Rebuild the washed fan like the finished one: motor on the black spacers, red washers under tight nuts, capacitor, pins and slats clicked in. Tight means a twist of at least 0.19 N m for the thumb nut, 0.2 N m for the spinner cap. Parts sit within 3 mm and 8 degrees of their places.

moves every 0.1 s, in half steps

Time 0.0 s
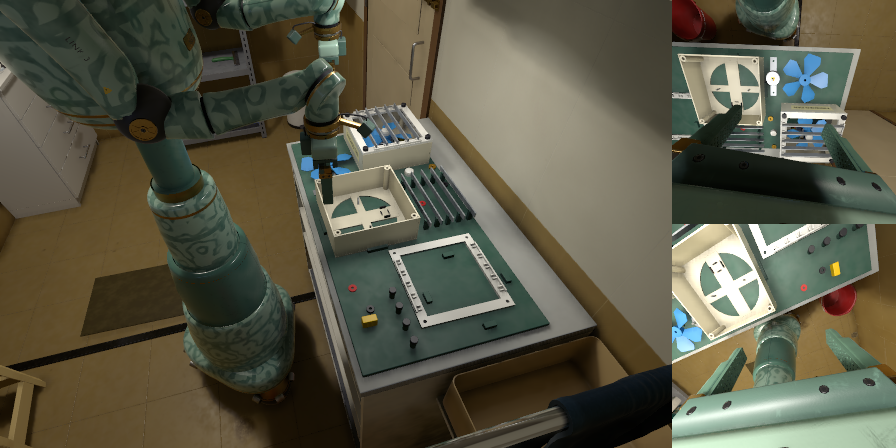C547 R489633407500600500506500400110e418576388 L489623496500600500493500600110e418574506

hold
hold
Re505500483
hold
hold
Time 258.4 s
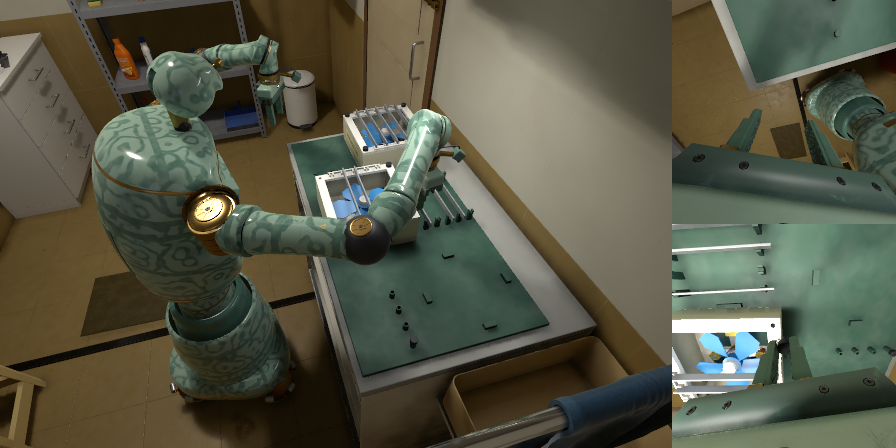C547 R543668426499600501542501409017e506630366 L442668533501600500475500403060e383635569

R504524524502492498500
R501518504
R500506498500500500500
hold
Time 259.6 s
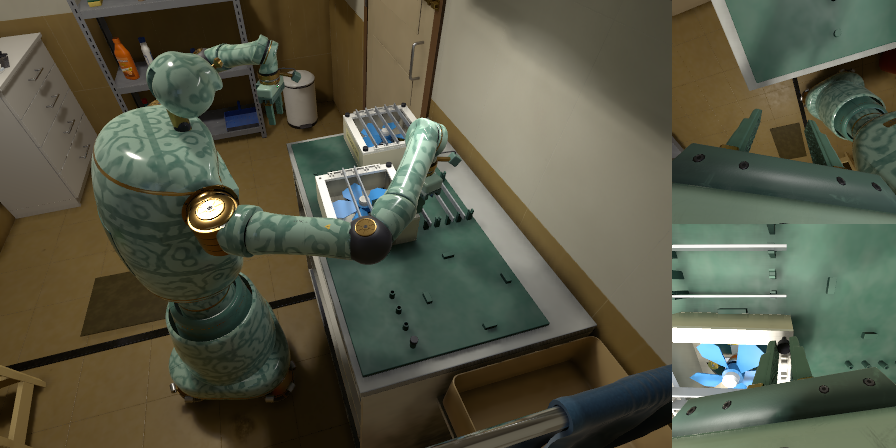C547 R544676429500600501545501411017e507635368 L442668533501600500475500403060e383635569

R500512500
R500512500
R500516500
hold
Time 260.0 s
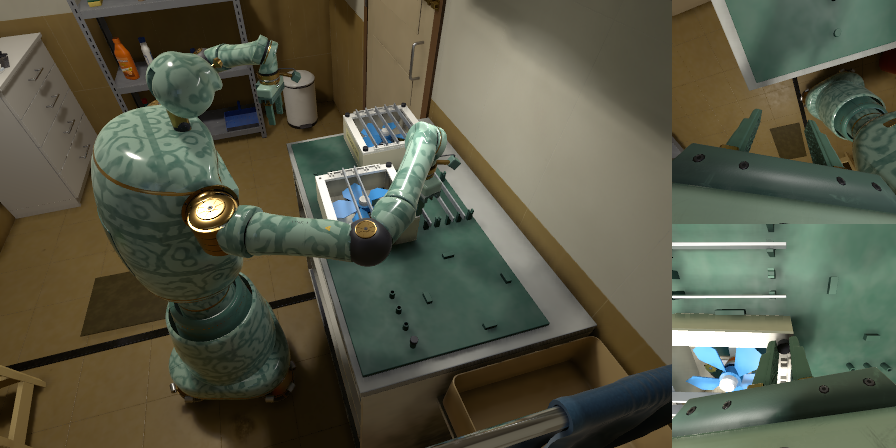C547 R544679429500600500545500411017e507637368 L442668533501600500475500403060e383635569

hold
hold
R500510500
R500518500
R500524500
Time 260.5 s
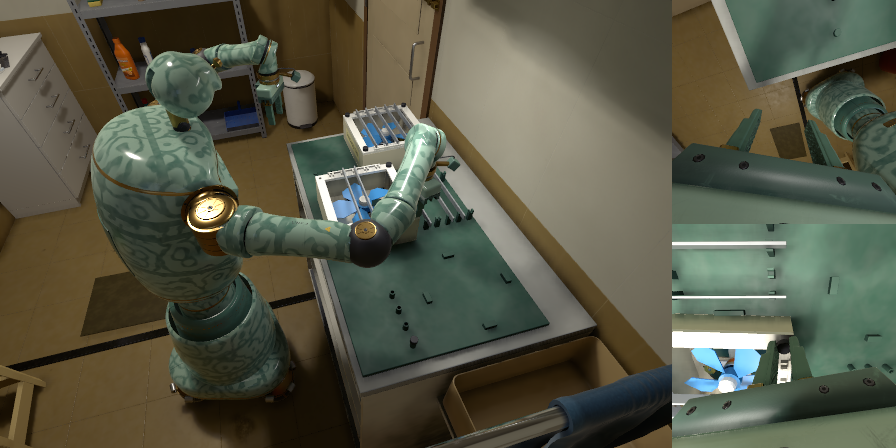C547 R544679429500600501545500411017e507637368 L442668533501600500475500403060e383635569

R500528500
hold
hold
R498512500
R500508500
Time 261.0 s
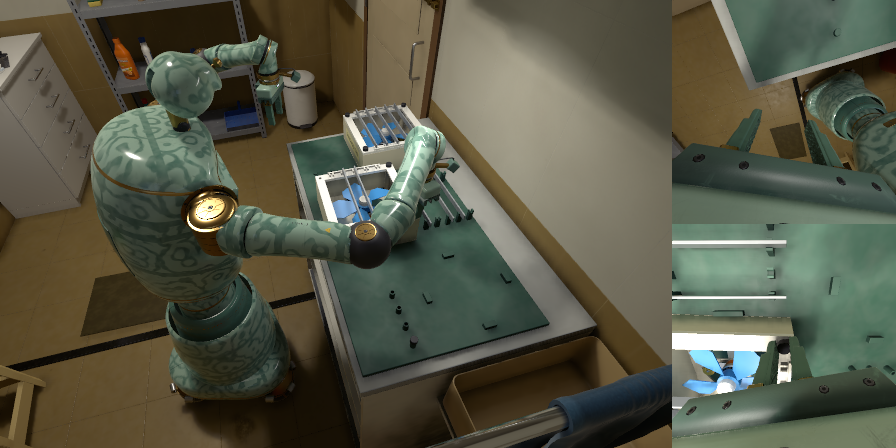C547 R544680429500600501545500411017e507638368 L442668533501600500475500403060e383635569

R500502500
R500498500
hold
hold
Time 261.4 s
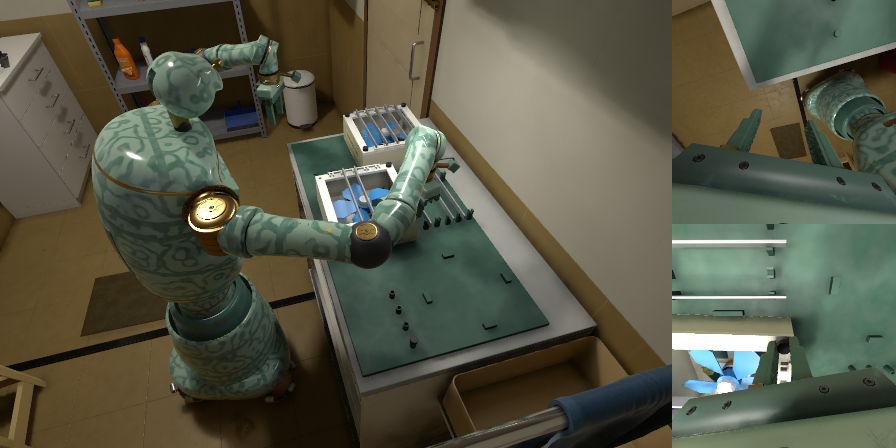C547 R544680429500600500545501411017e507638368 L442668533501600500475500403060e383635569

R498498500500500500510
hold
hold
R500498500
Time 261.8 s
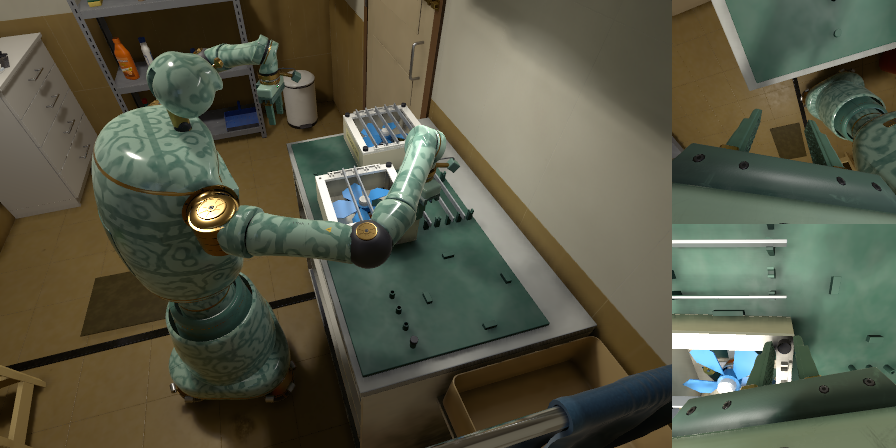C547 R544680429500600500545501411027e507637368 L442668533501600500475500403060e383635569

R500496500
R500484500
R499470496500502500500
R496458478500508500500
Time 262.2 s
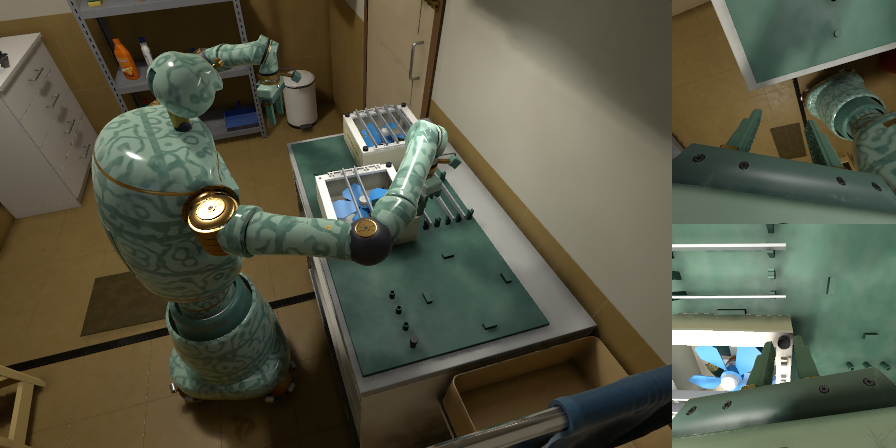C547 R544676429500600501544501410027e507636368 L442668533501600500475500403060e383635569

R494456454500516500500
R490466420500522500500
R487480391500528500503
R486496374500530500500
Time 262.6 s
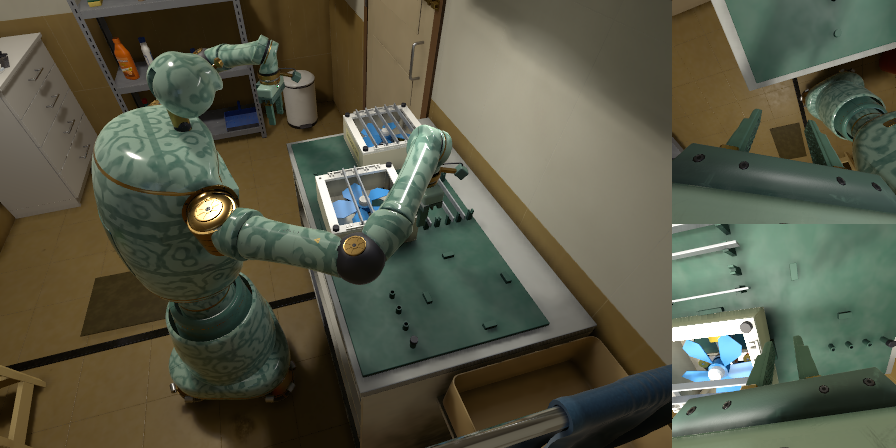C547 R542670411500600501528501404027e503632355 L442668533501600500475500403060e383635569

R486506371500530500504
R486516371498532500500
R486522371498532502506
R486526373498532502500
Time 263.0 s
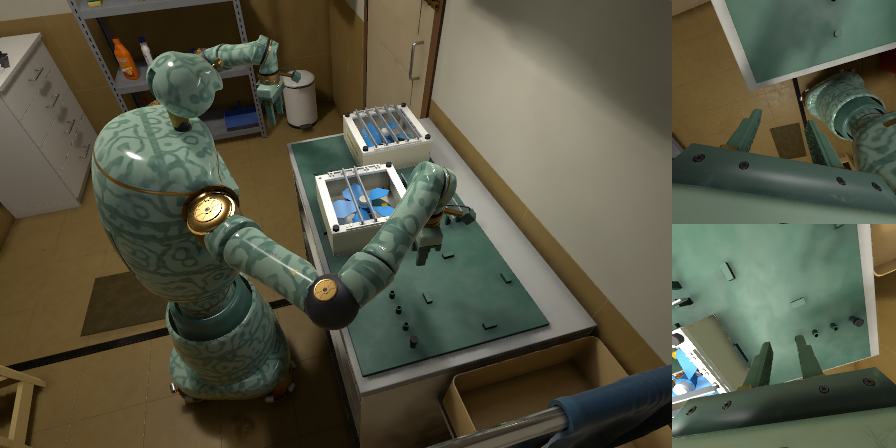C547 R538674384500600501506501400033e491635336 L442668533501600500475500403060e383635569

R484530373498532500500
R484536375498532500500
R485540379500530500500
R487544393500528500500
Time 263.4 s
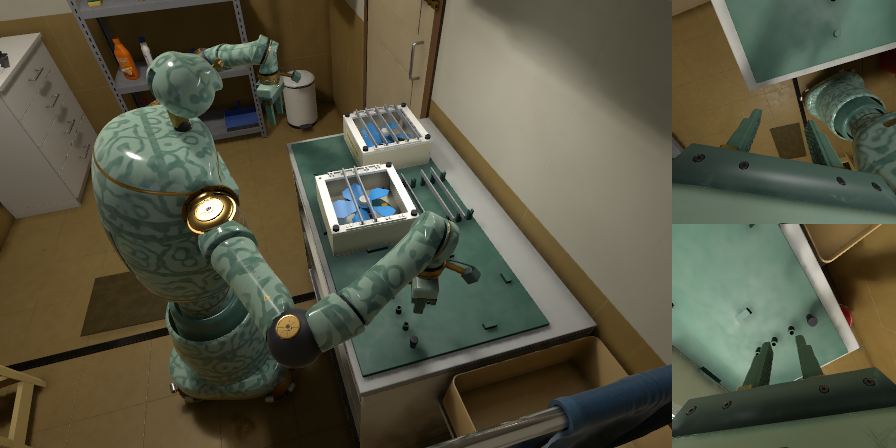C547 R535682358500600501483501401033e476640322 L442668533501600500475500403060e383635569

R489544413498524500500
R493540448498514500500
R498532478500508500500
R499518494
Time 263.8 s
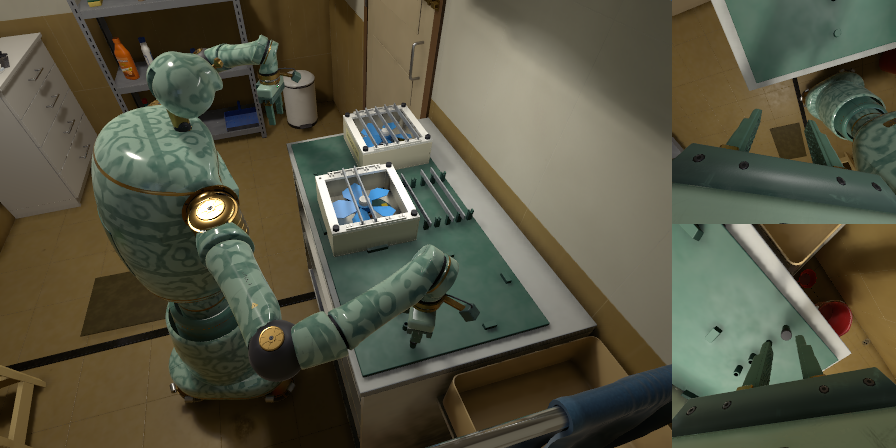C547 R534690349500600501473501404033e469641318 L442668533501600500475500403060e383635569

hold
hold
hold
R500516498
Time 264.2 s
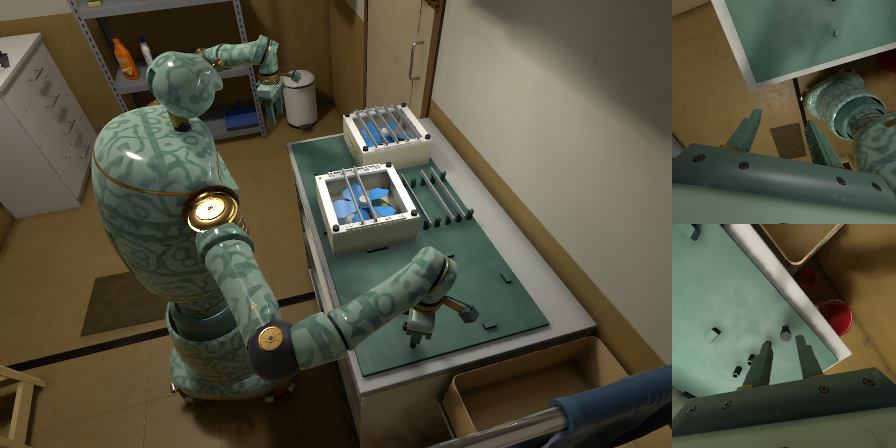C547 R534691349500600501473501404033e469641318 L442668533501600500475500403060e383635569

R498534498
R497542496500502500500
R497536496
R498522498
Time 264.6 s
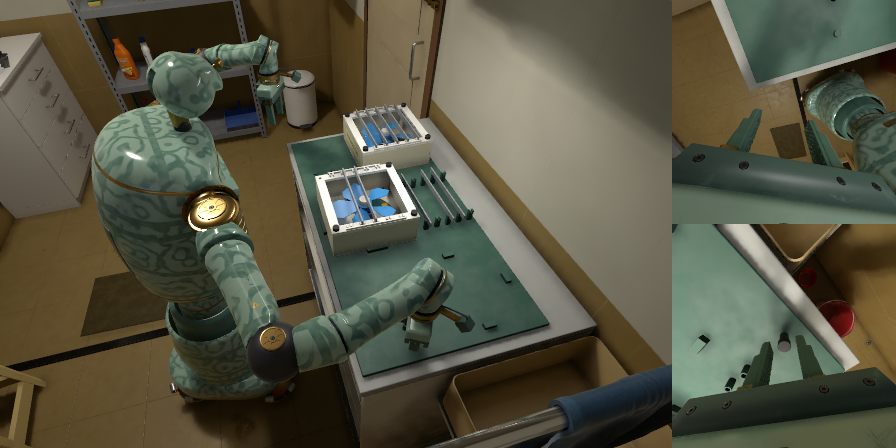C547 R534699348500600501472501404033e468642317 L442668533501600500475500403060e383635569

hold
hold
R498498498500500498468
hold
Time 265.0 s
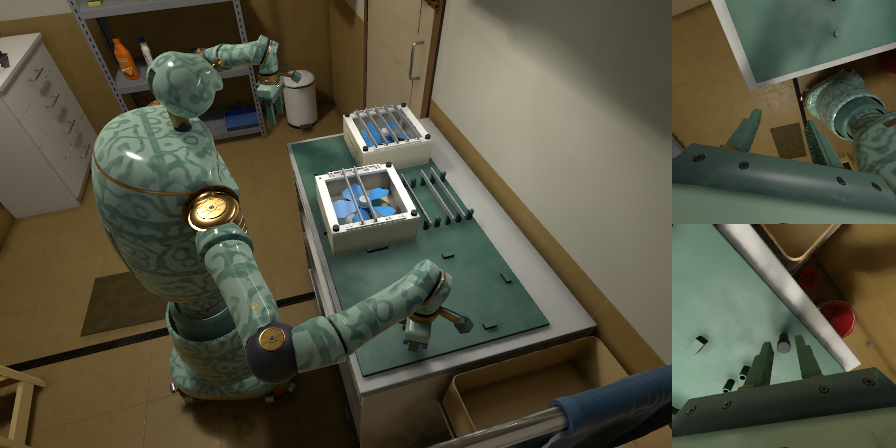C547 R533699348500600501472501404018e468642317 L442668533501600500475500403060e383635569

R500500500
hold
hold
hold
R500482500
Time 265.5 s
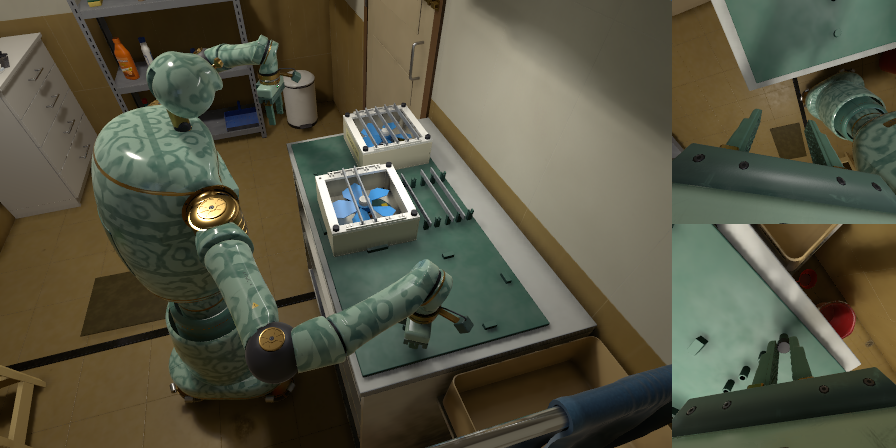C547 R533699348501600501472501404017e468642317 L442668533501600500475500403060e383635569

R500460500
R500438500
R498428502
R489438520500492500500
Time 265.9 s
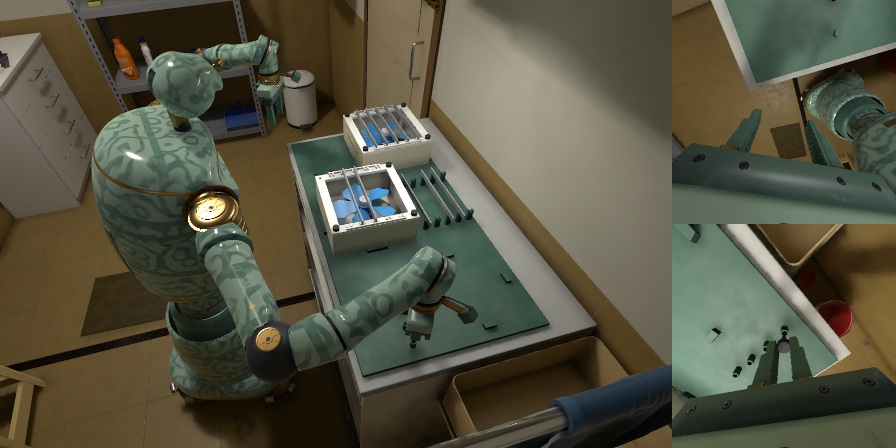C547 R533688348501600501472501404017e468641317 L442668533501600500475500403060e383635569

R479454544500484500500
R465462579500474502500
R451466606500468502500
R444470621500464500500
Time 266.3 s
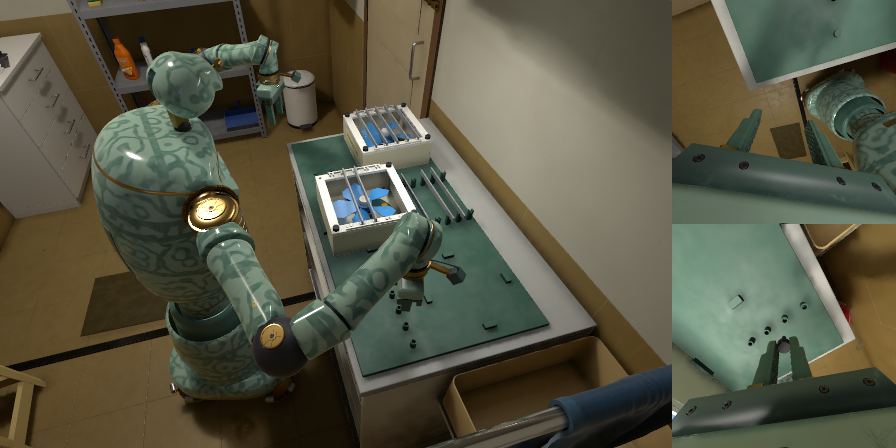C547 R527679363501600501489501401017e472640319 L442668533501600500475500403060e383635569

R443472626500462500500
R443476626500462502500
R441478626502462502500e564484552
R441480628502462502500e568474563
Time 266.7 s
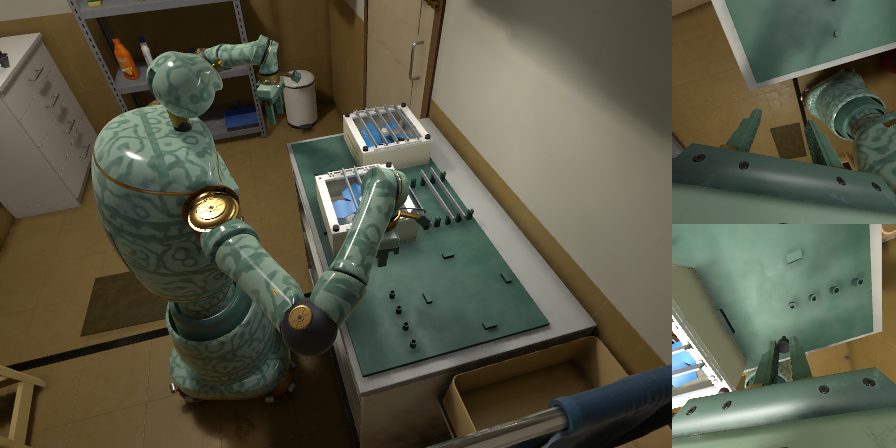C547 R516674389501600500516500401017e483638328 L442668533501600500475500403060e383635569

R439480628502462502500
R441482628500462502500
R441484628502462502500
R439484628502462502500
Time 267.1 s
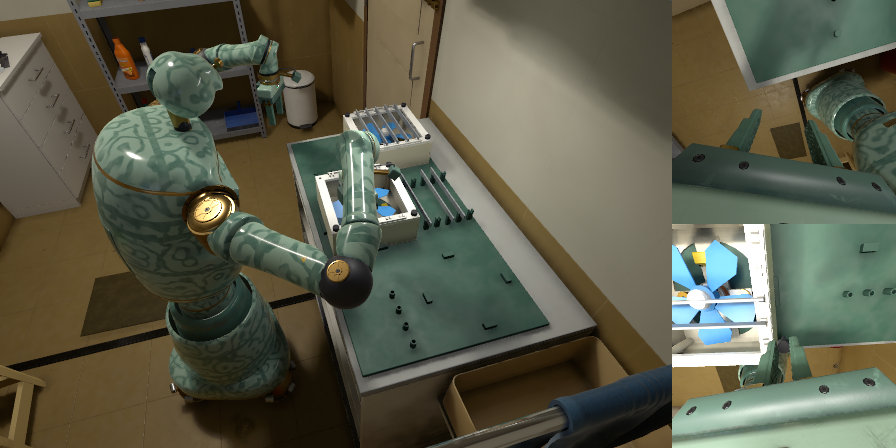C547 R505670413501600500539500408017e498632346 L442668533501600500475500403060e383635569

R439486630502462502500
R441488630502462500500
R441490630502462500500
R439492630502462502500e519492643
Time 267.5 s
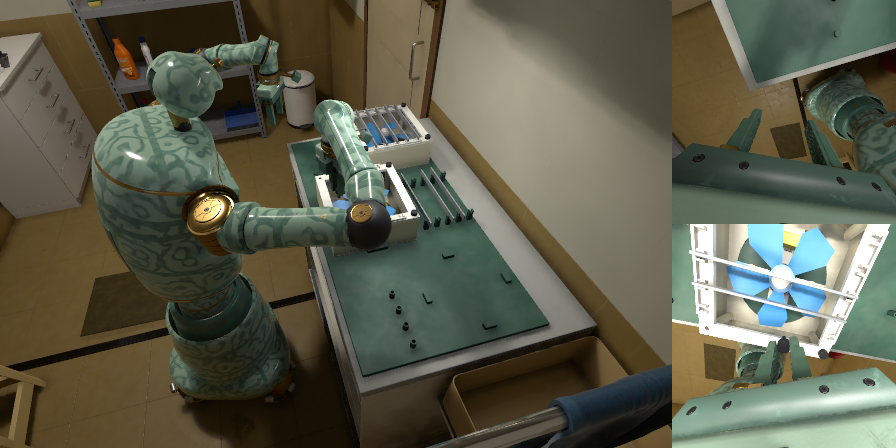C547 R492667443501600500565499424017e507626374 L442668533501600500475500403060e383635569

R441496628502462502500e507504643
R447504613502466500500e496510627
R455510593502472500500
R471518558502482502500
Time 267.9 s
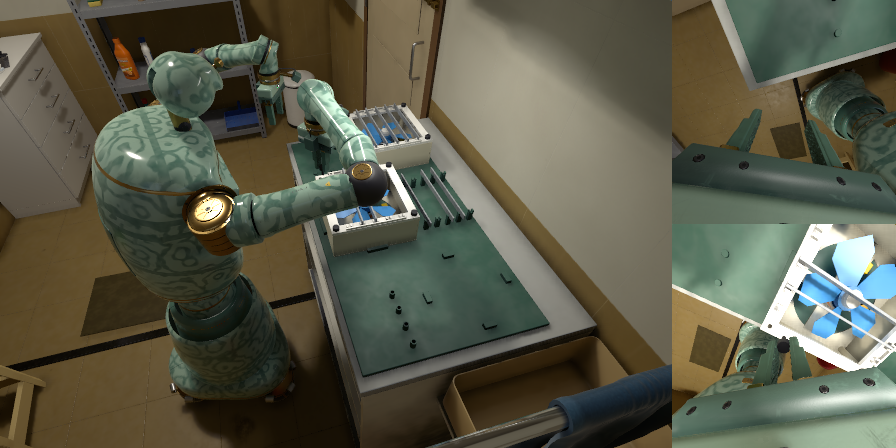C547 R481668466501600500582499442017e507627401 L442668533501600500475500403060e383635569

R489522528502492502500
R497516509
hold
hold
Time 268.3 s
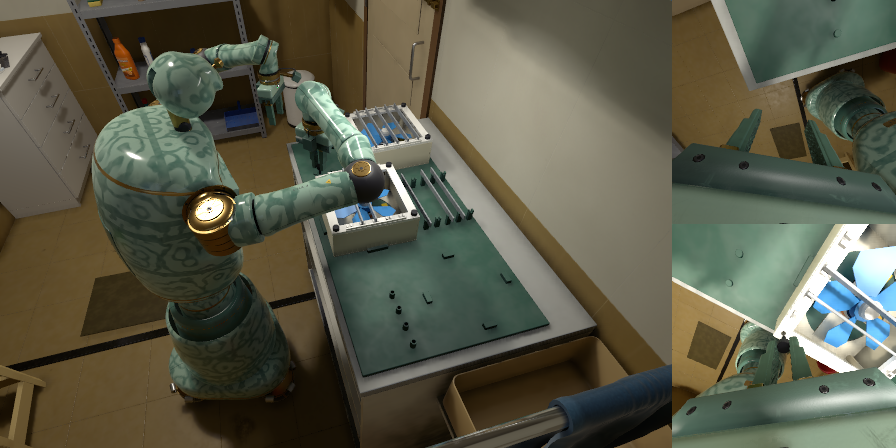C547 R480671470500600501584500445017e507629404 L442668533501600500475500403060e383635569

hold
R498508500
R498516500500500498500
R498518500
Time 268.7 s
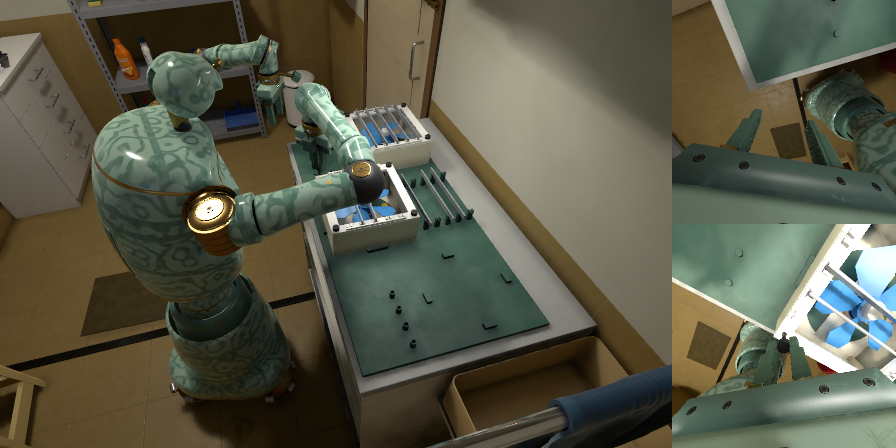C547 R480673470500600500584500445017e507631405 L442668533501600500475500403060e383635569

R500516498
R500516498
R500516498
R498514498
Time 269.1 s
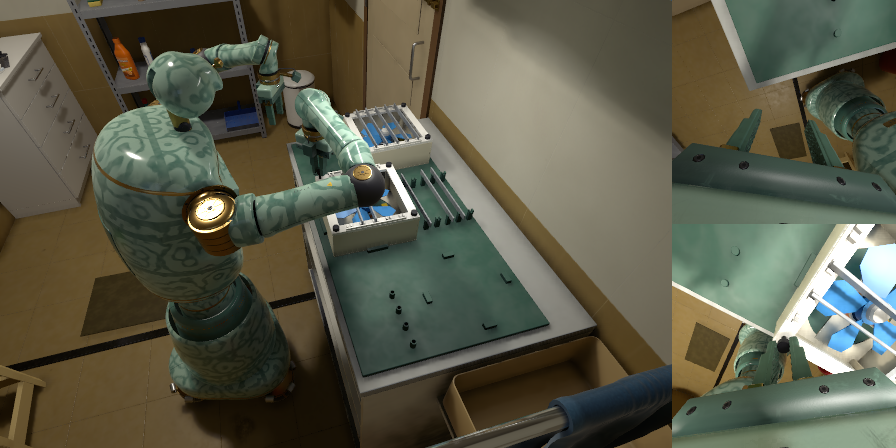C547 R480676470501600500584500445017e507633404 L442668533501600500475500403060e383635569

R500510498
R498510498
R498512498
R498510500
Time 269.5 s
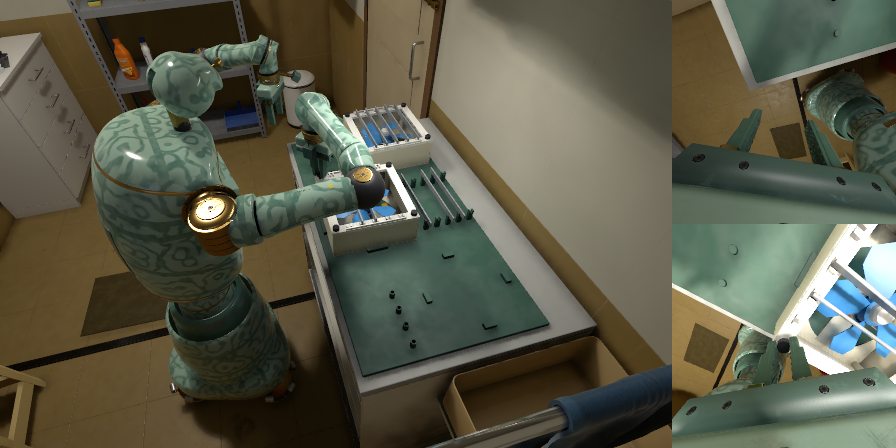C547 R480678470501600500584499445017e507634404 L442668533501600500475500403060e383635569

hold
hold
R498510498
R498516498e502522500
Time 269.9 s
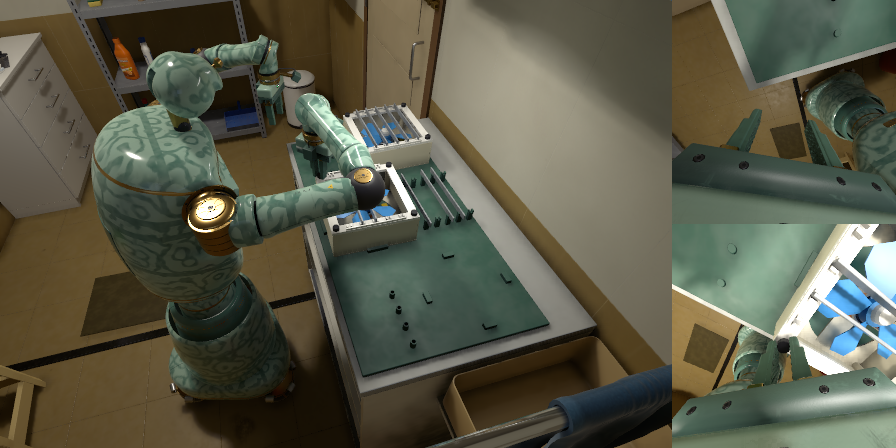C547 R480679470501600501584499445017e507635404 L442668533501600500475500403060e383635569

R498522500
R498524500498500502500
R498518500
hold
hold
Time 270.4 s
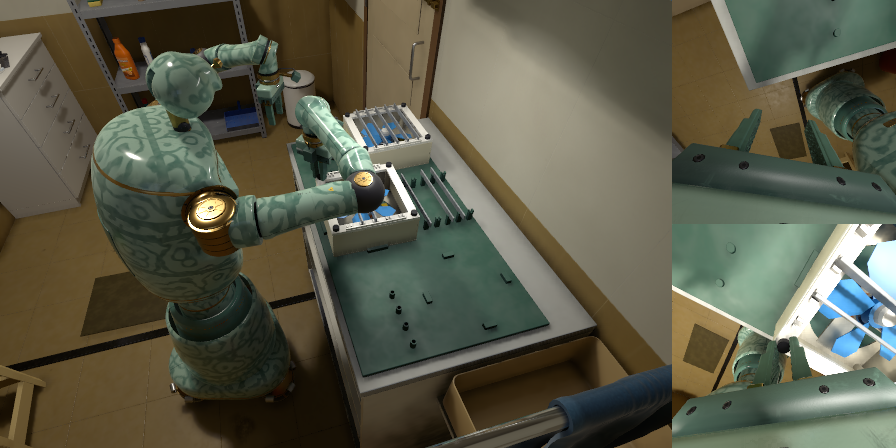C547 R480680470501600501584499445017e508637404 L442668533501600500475500403060e383635569

R498508500
R498500500
R498498500
hold
hold
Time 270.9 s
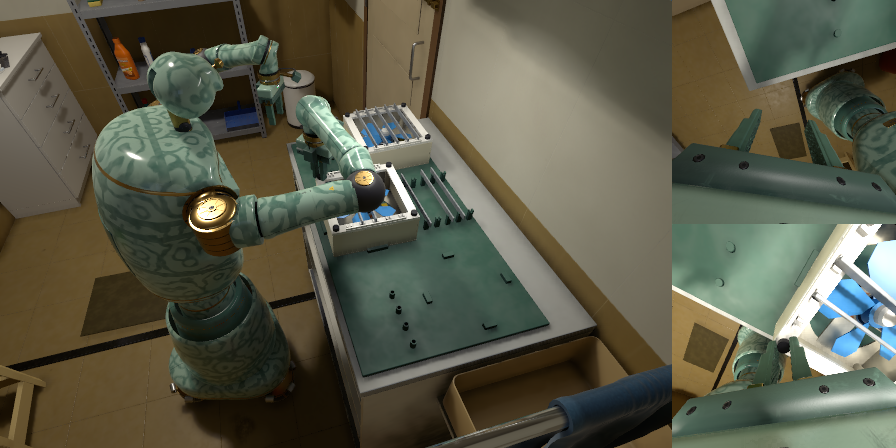C547 R480680470501600500584499445017e508637405 L442668533501600500475500403060e383635569

hold
R498498500500500500510
hold
hold
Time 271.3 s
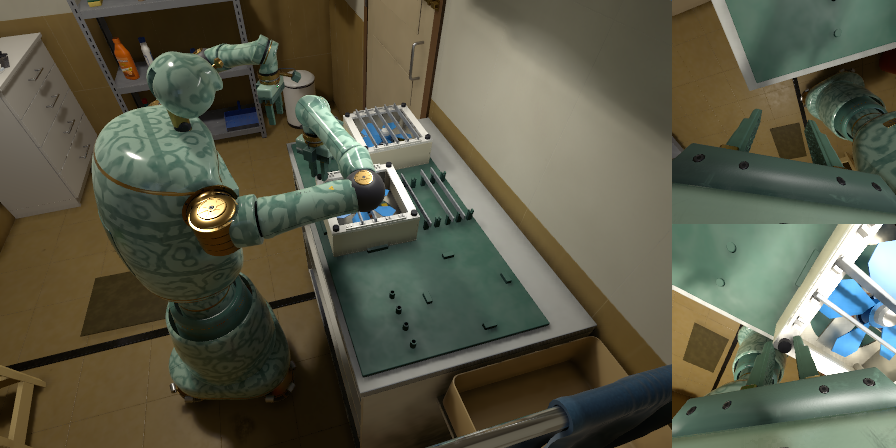C547 R480680470501600500584499445027e507637405 L442668533501600500475500403060e383635569

hold
R500496498
R500482498500498500500
R506466499500496500500
R526452496500488500500
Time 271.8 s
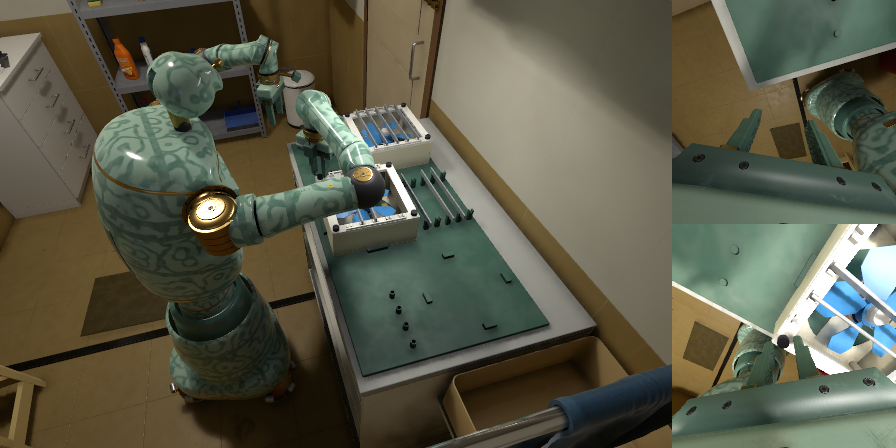C547 R481676470501600500585499447027e507634404 L442668533501600500475500403060e383635569

R551446491500478500497
R585450487500470500500e505496473
R615464484500464500500
R629480482500462500500
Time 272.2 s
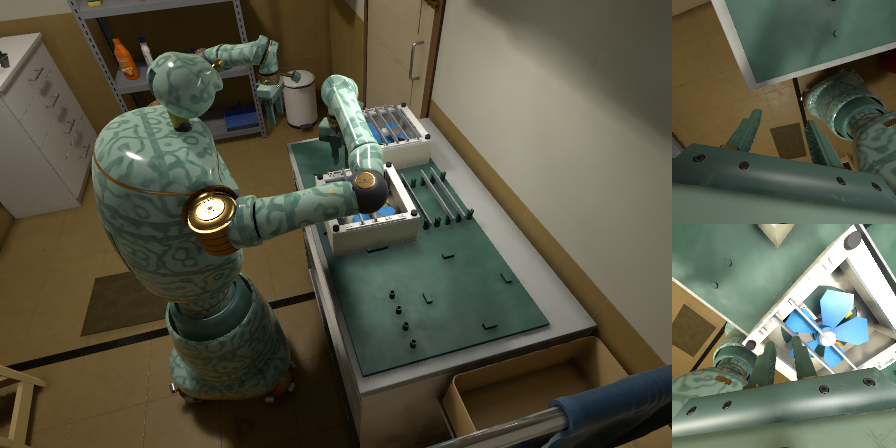C547 R500666467500600501595500468024e508632399 L442668533501600500475500403060e383635569

R635494481500462498497
R633504481500462498500e503516491
R633514481500460498500e500514502
R633524483500460498500
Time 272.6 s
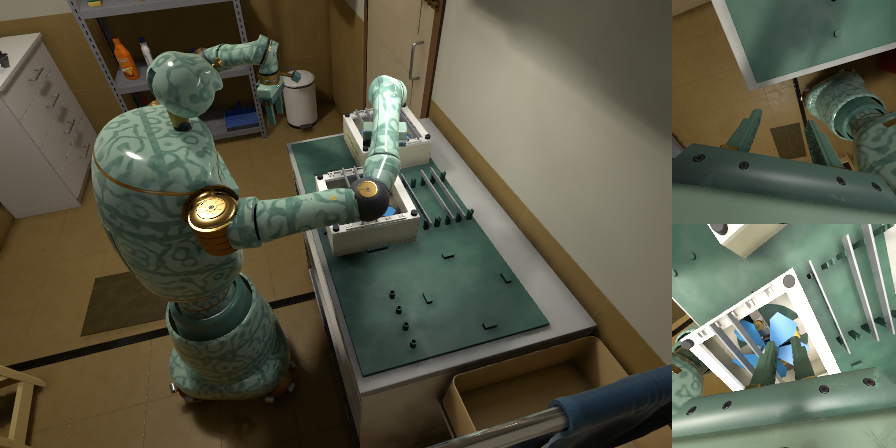C547 R528667463499600501600501496021e509636397 L442668533501600500475500403060e383635569

R627538482500462498500
R611554485500464498500
R587564487499468496500
R551560491499478496500
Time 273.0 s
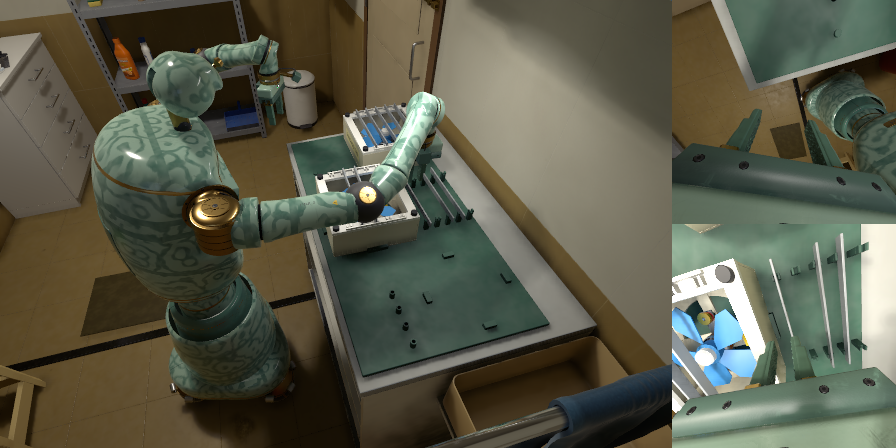C547 R549678459499600500598501521021e507645404 L442668533501600500475500403060e383635569

R520546497499488496500
R504524499
hold
hold
R498500500500500500500
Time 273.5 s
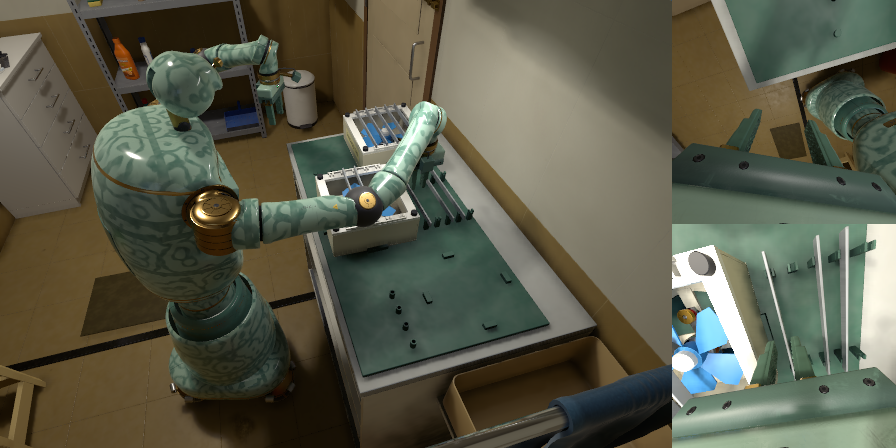C547 R551683459500600500597500524021e507649405 L442668533501600500475500403060e383635569

hold
hold
R500512500
R500528500
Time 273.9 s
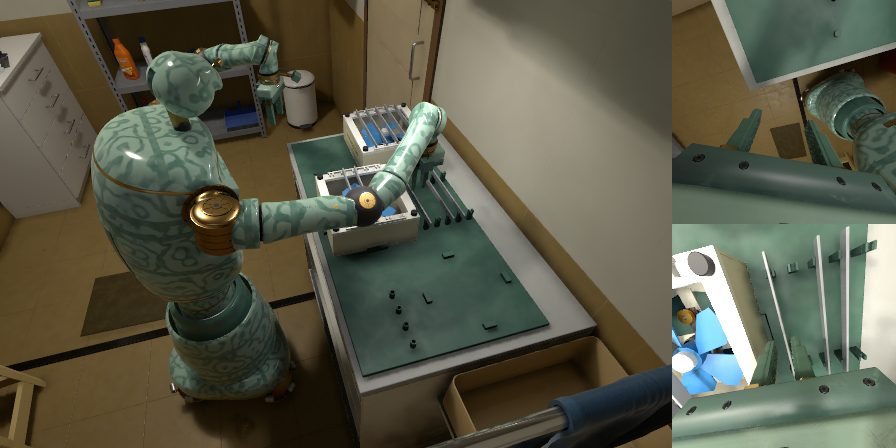C547 R551684459500600500597500524021e507649405 L442668533501600500475500403060e383635569

R498544500
R498550500
R498546500
R500534500
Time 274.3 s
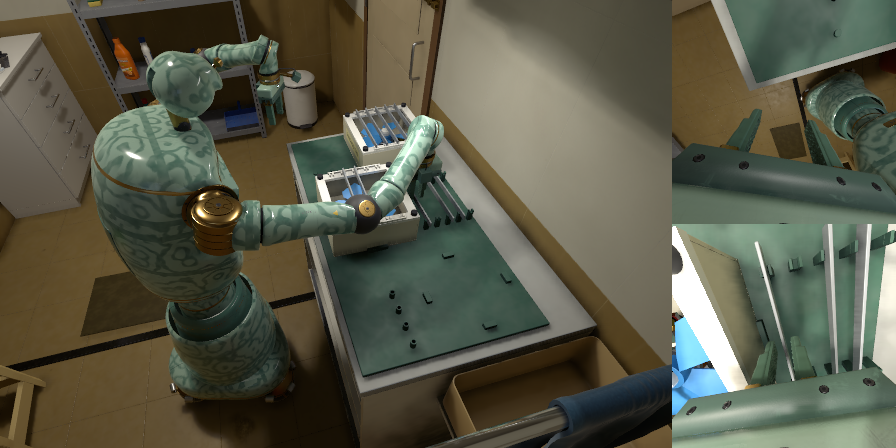C547 R551694459500600500597500524021e506655405 L442668533501600500475500403060e383635569

R500520498
hold
hold
R498498500502500500480
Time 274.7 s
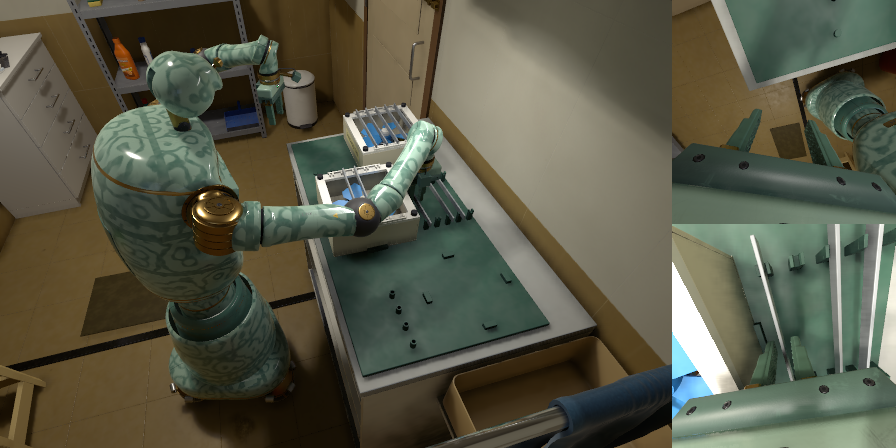C547 R551696459500600500597500524021e506657405 L442668533501600500475500403060e383635569

hold
hold
hold
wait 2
R500482500
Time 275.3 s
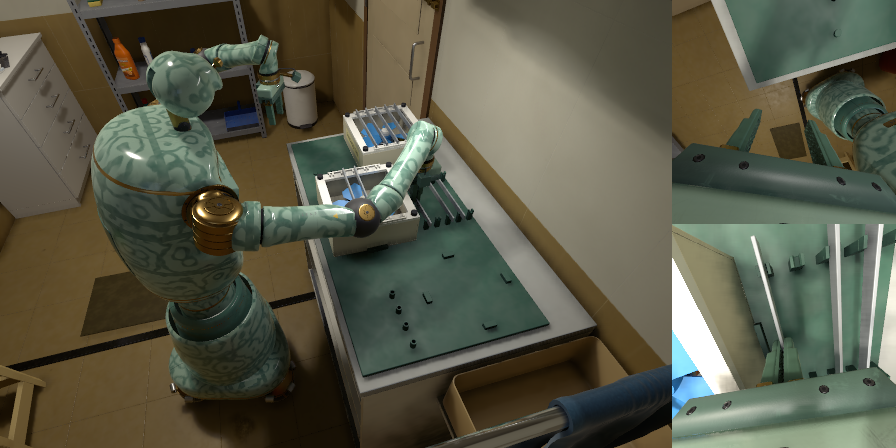C547 R551696459500600500597500524003e506657404 L442668533501600500475500403060e383635569

R500462500
R498436498
R489416498
R464408492
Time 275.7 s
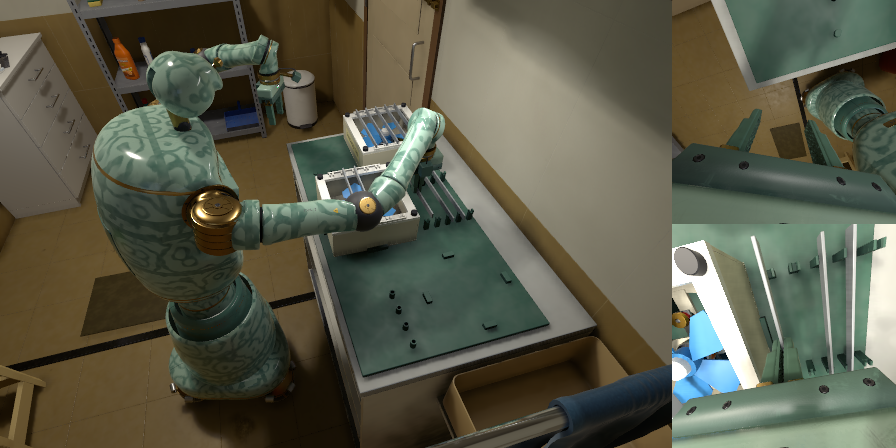C547 R550687459500600501597500524003e507650404 L442668533501600500475500403060e383635569

R434412485500502502500e515444447
R406426476e514444427
R387440469501502504500
R375454467501502504500
